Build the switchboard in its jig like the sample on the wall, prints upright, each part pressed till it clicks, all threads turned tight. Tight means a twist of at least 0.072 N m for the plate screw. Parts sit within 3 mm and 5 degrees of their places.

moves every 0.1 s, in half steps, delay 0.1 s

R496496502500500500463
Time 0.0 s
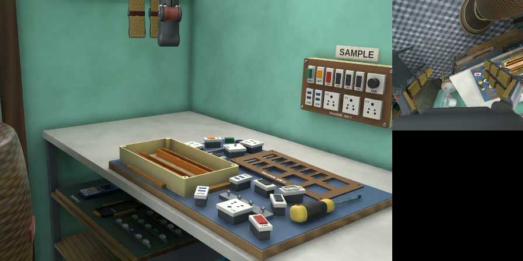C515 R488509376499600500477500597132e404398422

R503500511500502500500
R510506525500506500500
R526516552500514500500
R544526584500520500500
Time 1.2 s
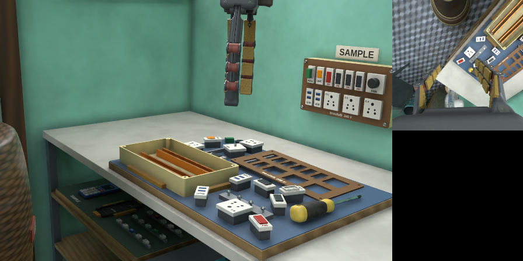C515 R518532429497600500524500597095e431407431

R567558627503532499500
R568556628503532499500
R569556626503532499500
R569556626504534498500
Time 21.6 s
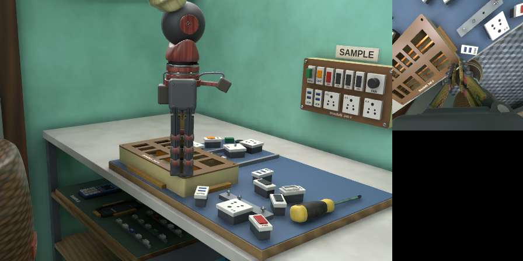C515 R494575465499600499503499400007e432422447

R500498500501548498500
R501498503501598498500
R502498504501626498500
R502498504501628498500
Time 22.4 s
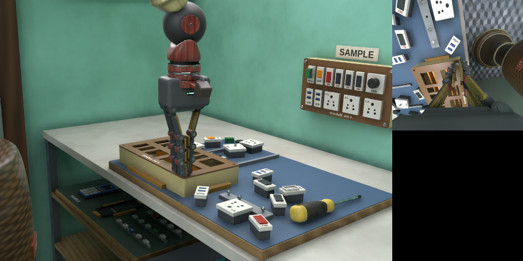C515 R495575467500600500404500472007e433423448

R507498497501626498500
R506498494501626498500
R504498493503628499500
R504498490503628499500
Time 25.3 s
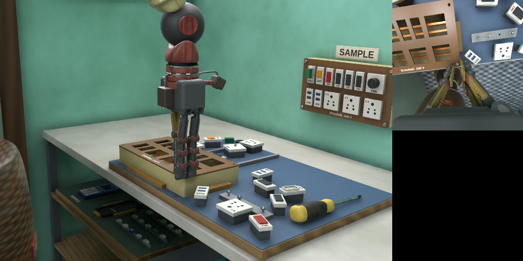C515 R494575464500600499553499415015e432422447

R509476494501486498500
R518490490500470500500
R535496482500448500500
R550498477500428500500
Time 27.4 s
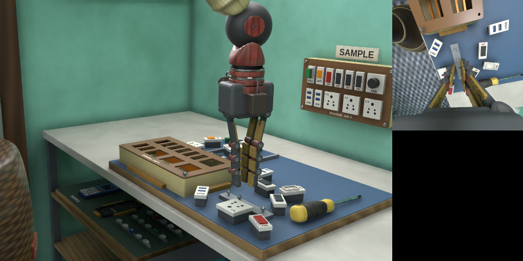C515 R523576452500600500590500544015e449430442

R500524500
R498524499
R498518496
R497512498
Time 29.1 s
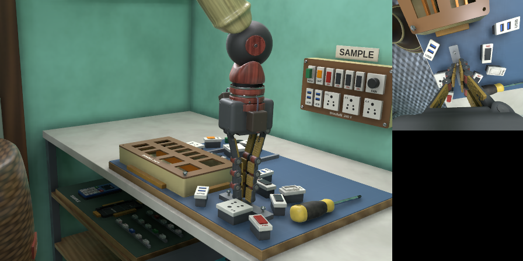C515 R523583453499600499590501544008e453435443

hold
hold
R497474498
R497448498
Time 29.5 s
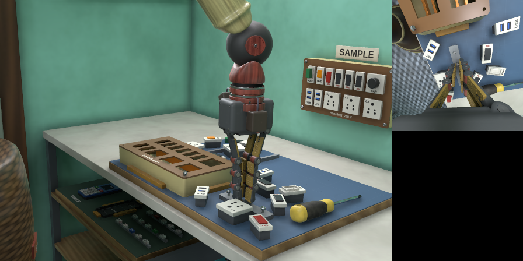C515 R523582453499600499590501544007e453434443

R497422501501498498500
R495420504500492500500
R493442515500474500500
R486474526499456502500
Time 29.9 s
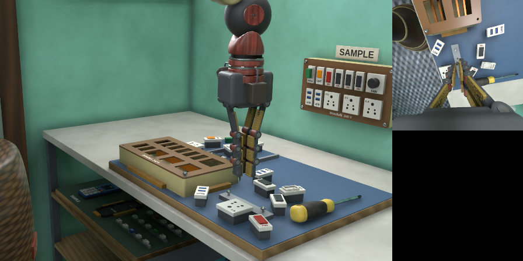C515 R522569453500600499588500547007e446428442

R478494543499430502500
R472498556500410500500
R466498561500396500500
R464496565502392501500
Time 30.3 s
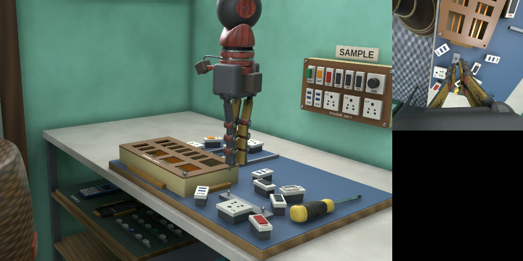C515 R517568464500600499544501590007e442426447

R466496566502390501500
R467498564502390501500
R467500564500390500500
R467498564500390500500
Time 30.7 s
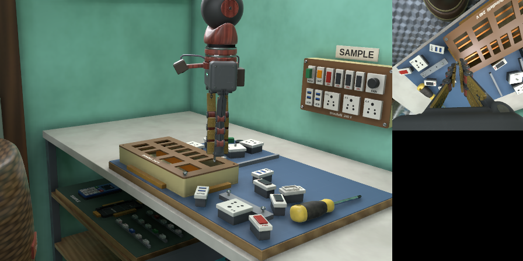C515 R511567476500600499479501598007e440425451

R466496566500390500500
R467496564502390501500
R467496564502390501500
R467496564502388501500
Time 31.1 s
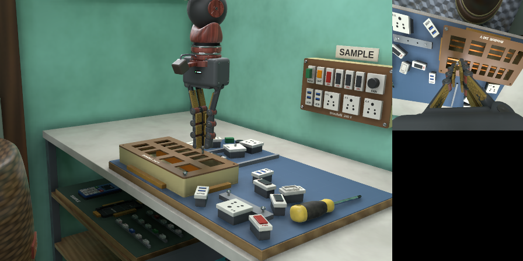C515 R505568490500600499417501555007e436425457

R467496564500388500500
R465498563500390500500
R465498563502390501500
R467496564502390501500
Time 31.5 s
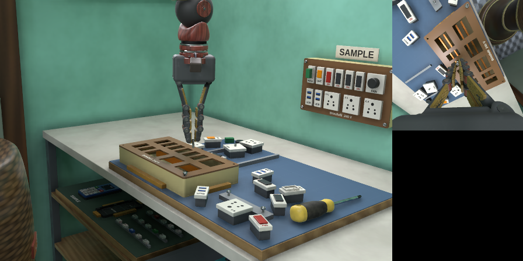C515 R498568503500600499402500481007e434425463

R467496564502390501500
R466496566501390498500
R464498565501390498500
R465496563500390500500
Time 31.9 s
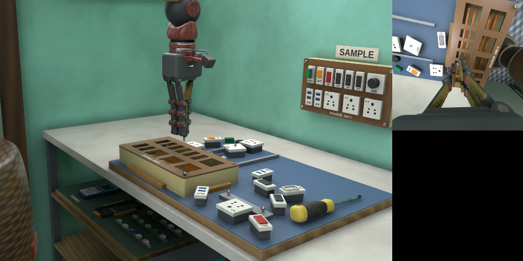C515 R492568517501600499443500418007e431426469

R465496563500388500500
R468496562502390501500
R469498556502402501500
R475498548502416501500
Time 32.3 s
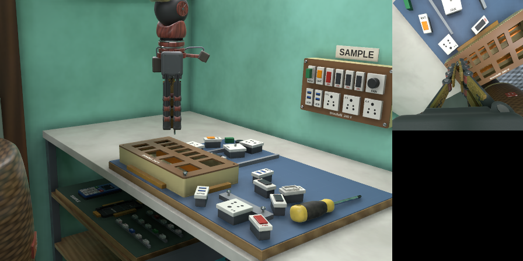C515 R485568530500600499516499401007e429427475

R481496533500440500500
R487496520500462500500
R493496507503482499500
R497496501
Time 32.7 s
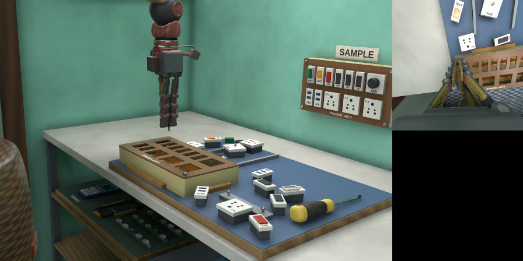C515 R482568537500600500553499415007e427428479

hold
R499496497500500500500
hold
R498498496
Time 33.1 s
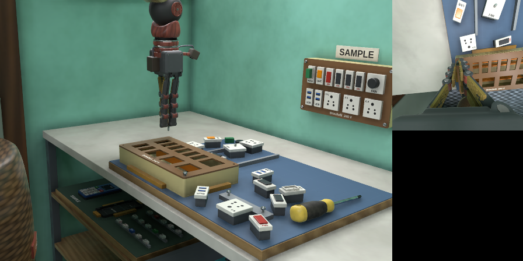C515 R482568537500600500553500415007e427428479

R497502493497500501500
R496506491
R499508494
R498510496
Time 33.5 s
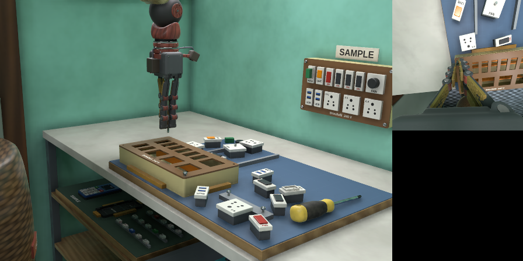C515 R482569536500600499553499415007e428429480

R499508497
R498508496
R499506497
R497504498
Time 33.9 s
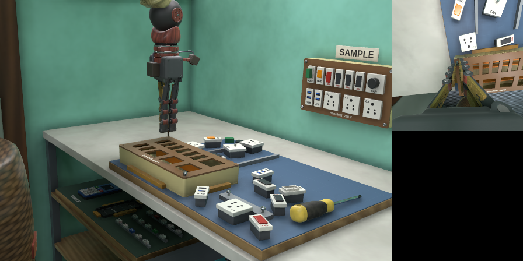C515 R482571536500600499553499415007e428430480

R498502499
hold
R499500497
R499500497
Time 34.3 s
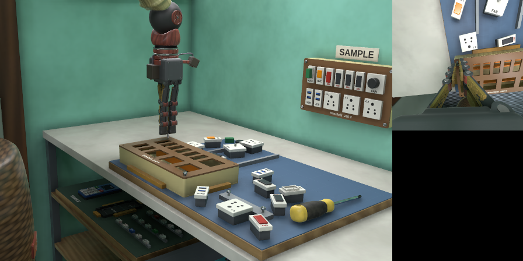C515 R482573536500600499553499415007e429430481

R499504497
R498504499
R498506499
R498506499
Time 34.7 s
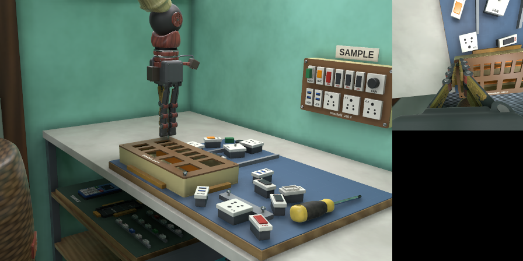C515 R482574536500600499553499415007e429431482

hold
hold
hold
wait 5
R498496499503550499500
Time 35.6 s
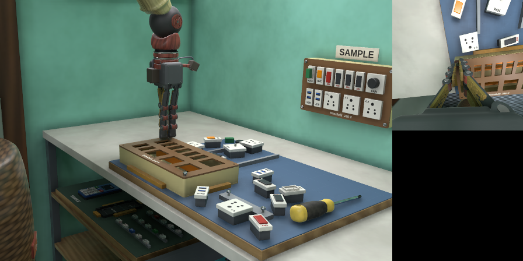C515 R482575536500600499553499415007e430432482

R497496501503598499500
R498496503503624499500
R498496503502628501500
R501496503502628501500
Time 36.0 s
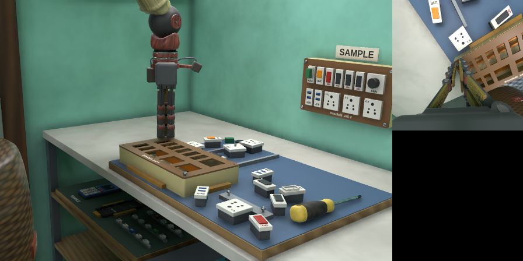C515 R481575537500600500503500400007e430432482

R502496504502628501500
R503496502502628501500
R504496500502628501500
R506496499502628501500
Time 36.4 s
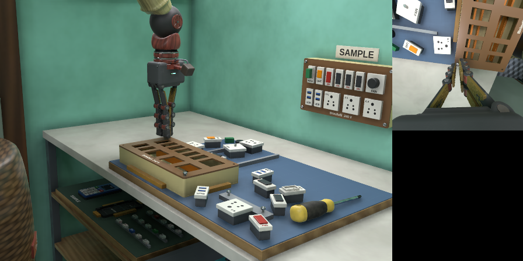C515 R482575539500600500417500444007e430432483

R507496497502628501500
R508496495502628501500
R506496494500628500500
R505496492499628502500
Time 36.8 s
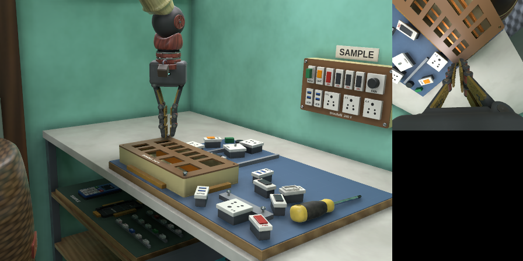C515 R484575539500600501402500517007e431433482

R505496492501628503500
R504496490502628501500
R502496489500628500500
R500496488500628500500
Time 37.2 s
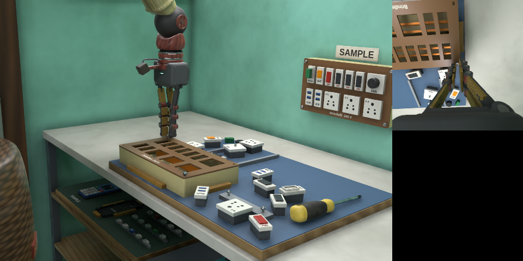C515 R485575538500600501451499587007e431433482

R499498487501628503500
R497498489501628503500
R496498488501628503500
R495498490500628500500
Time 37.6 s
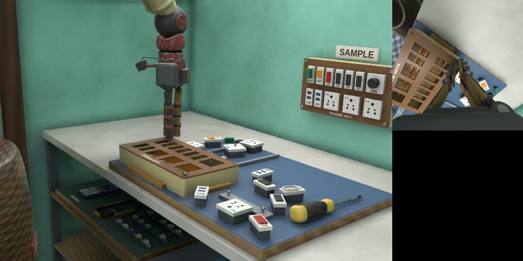C515 R485575537500600501537499593007e431432481

R494498491500628500500
R493498493499628502500
R492498495501628503510
R490498496501626503508
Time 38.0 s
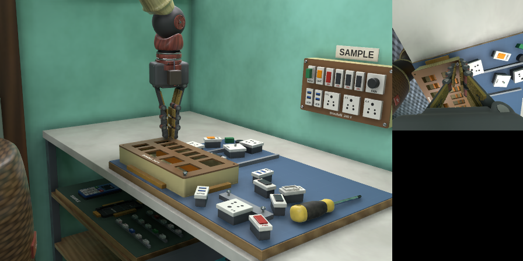C515 R484575536500600501595500530007e431432481

R490498496500618500500
R493498496500578500500
R496498495500534500500
R498498496
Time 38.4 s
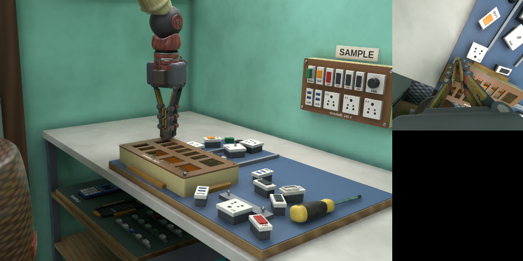C515 R482575536501600501590500456010e430431481

hold
hold
hold
hold
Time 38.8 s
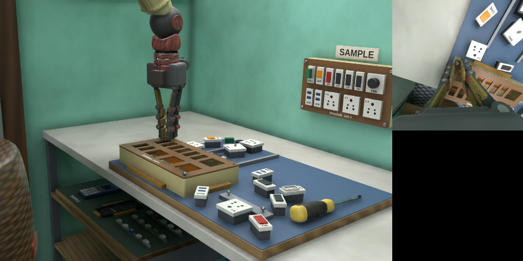C515 R482575535500600500588500453015e430432481

hold
R502494497500450500500
R505492496500402500500
R507492497498376499500
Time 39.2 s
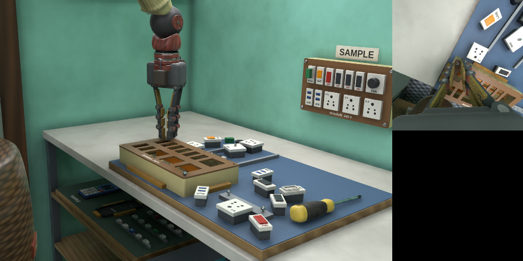C515 R483575535500600500596500473015e430432481

R506494499498374499500
R504496500499372497500
R503496502501374498500
R503496502500374500500
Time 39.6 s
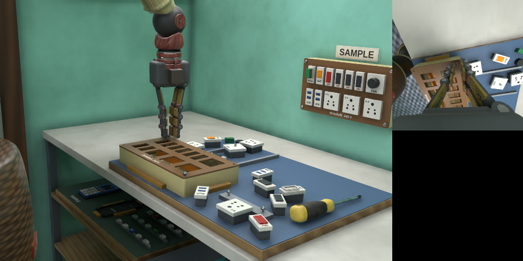C515 R484575536500600500576499566015e431432481

R502496504498374499500
R501498506498372499500
R498498506501372498500
R497496505501374498500
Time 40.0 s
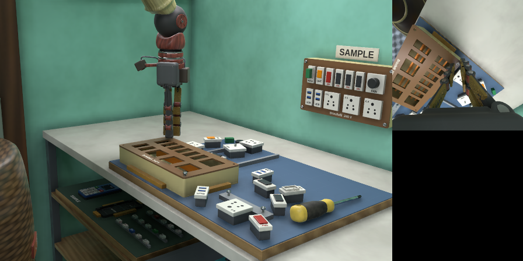C515 R485575537500600500497500600015e431433482

R496496502501374498500
R496496502498374499500
R493496503498374499500
R493496503499374497500
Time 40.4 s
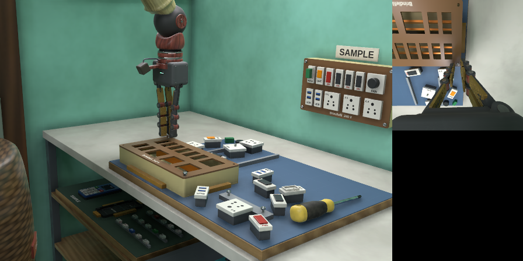C515 R484575538500600500428500570015e431433482

R491496499501372498500
R492496497500372500500
R492496497498374499500
R492498497499374497500
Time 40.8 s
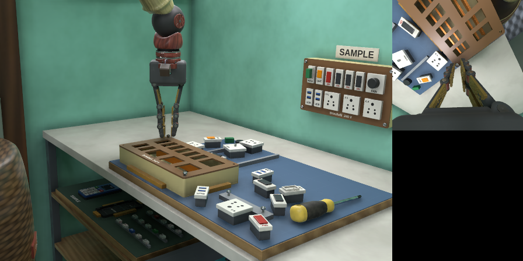C515 R483575539500600500402500478015e430433482

R492498495501374498500
R491496492500374500500
R494494491498374499500
R496496491499372497500
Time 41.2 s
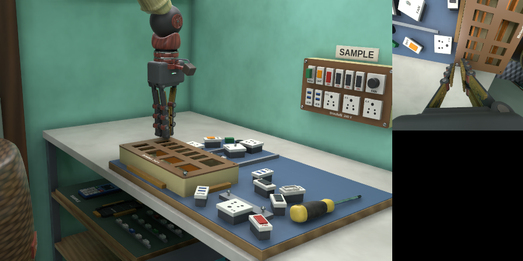C515 R482575538500600500445500416015e430432482

R498496492501372498493
R499498490500374500500
R501498491500382500500
R500498493500422500500
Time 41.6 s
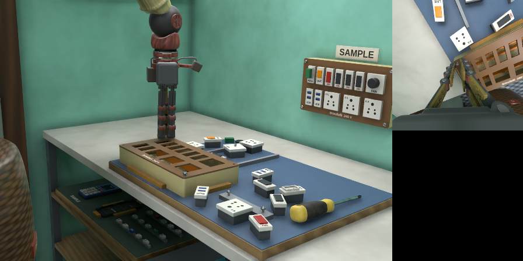C515 R482575537500600500530500405015e429432481

R500496496501468498500
R499496494
R498496496500500500497
hold
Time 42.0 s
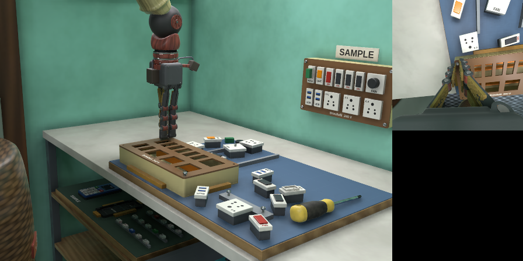C515 R482575536500600501552501415008e429432481

hold
hold
R498496499500550500500
R497496501500600500500
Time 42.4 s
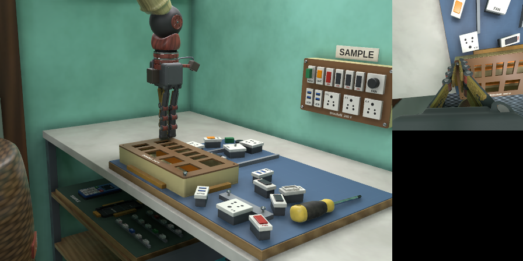C515 R482575536500600501551501414007e430432481

R498496503500626500500
R501496503500628500500
R502496504502630501500
R503496502502630501500
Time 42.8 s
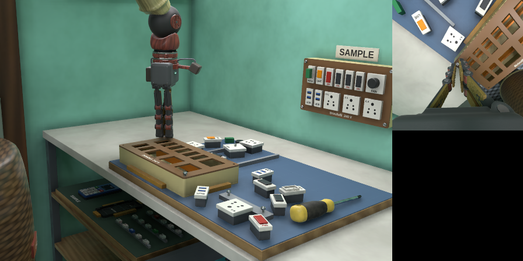C515 R481575538500600500469500405007e429432482

R504496500501630503500
R506496499501628503500
R507496497500628500500
R507496497500630500500
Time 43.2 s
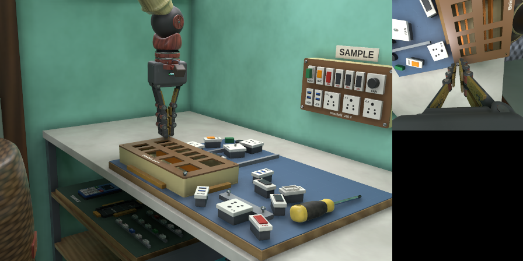C515 R483575539500600501403500475007e430433482

R506496494499630502500
R507496493501630503500
R505496492500628500500
R504496490500628500500
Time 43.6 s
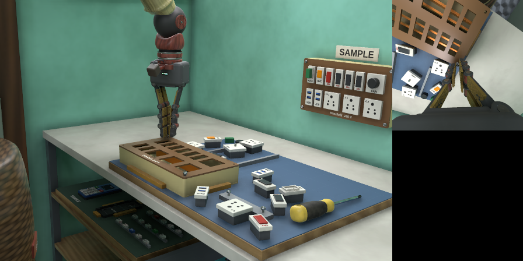C515 R484575539499600501414499550007e431433482

R503496488499628502500
R503498488501630503500
R500498488499630502500
R499498487500630500500
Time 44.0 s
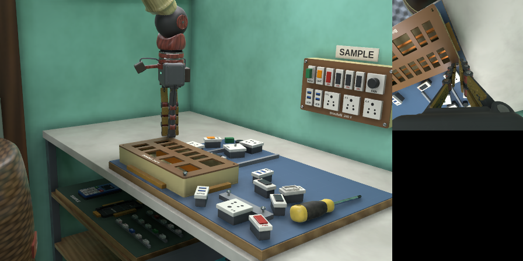C515 R485575538500600501484499599008e431433482

R496498488500628500500
R495498490499628502500
R495498490499628502500
R492498490499630502500
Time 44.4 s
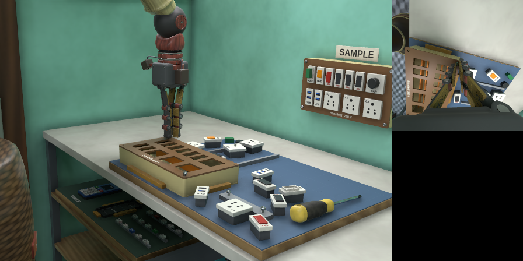C515 R485575536500600500567500574008e431432481

R491498492500630500500
R492498495502628501507
R490498496501628503500
R492498497501622503500
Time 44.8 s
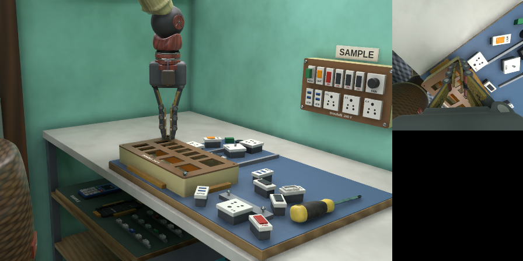C515 R483575536500600501599500484008e430432480

R495498497499580502500
R497498498500534500500
hold
hold
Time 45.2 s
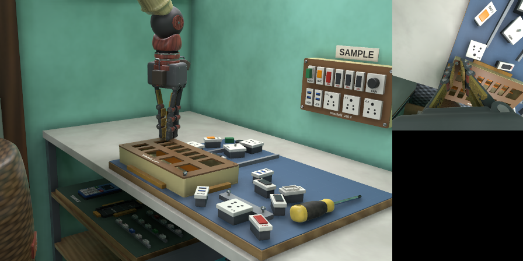C515 R483575535500600501587500451015e430432481

hold
hold
hold
R502494497498452499500
R505494496498402499500
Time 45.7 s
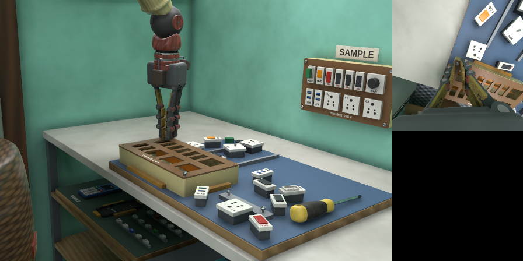C515 R483575535500600500592500460015e430432481

R505494496498374499500
R506496499501374498500
R506496502501372498500
R506496502500372500500
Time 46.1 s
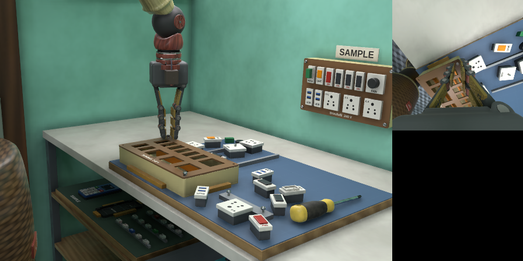C515 R484575536500600500589500545015e430432481

R503496502498372499500
R502496504501374498500
R500496504501374498500
R500496504498374499500
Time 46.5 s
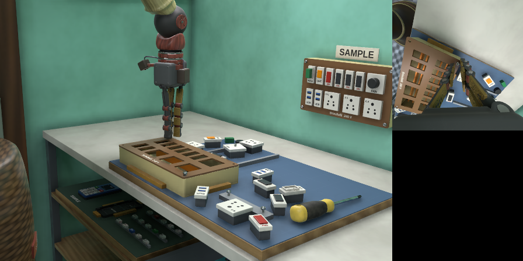C515 R485575537500600501532499595015e431433481

R498496506498372499500
R497498505501372498500
R495496504501372498500
R492496502499374497500
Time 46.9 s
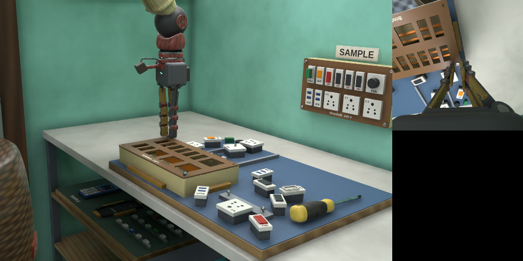C515 R485575538500600501447499585015e431433482

R492496502498374499500
R493498500498374499500
R493496500500372500500
R490496496501372498500
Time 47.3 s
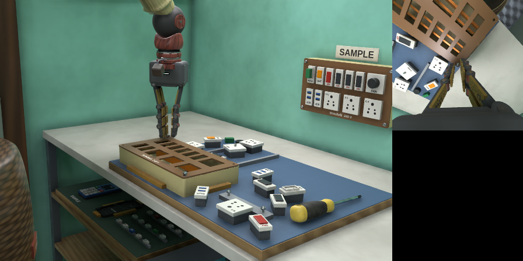C515 R483575539500600500400500502015e430433482

R492496495501372498500
R493496493499374497500
R493496493498374499500
R493496493498372499500
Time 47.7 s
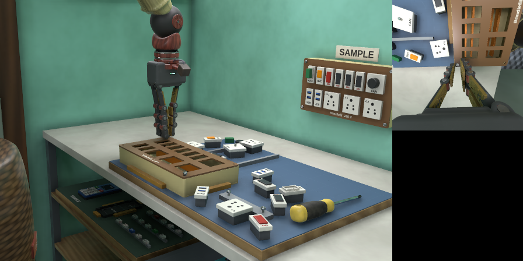C515 R482575538500600500435500424015e429432482

R495496492500372500500
R496496491501374498493
R499498490501374498500
R499498490499380497500
